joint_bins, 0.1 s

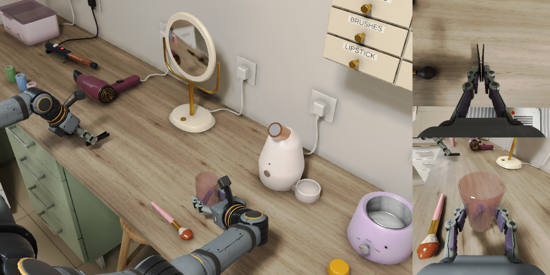R joints 38 -8 35 67 -64 81, 628 65 45, 24 90 -37, 97 -26 0, 56. L joints 0 53 84 58 -54 -2, 541 499 54, 54 -3 -84, 6 -100 7, 10. Torso joints 726. Camera 40 -538 902, 55 57 -61, 71 -70 -1

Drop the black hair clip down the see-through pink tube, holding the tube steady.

128 128 128 128 128 128 117 135 123 135 125 112 146 0 128
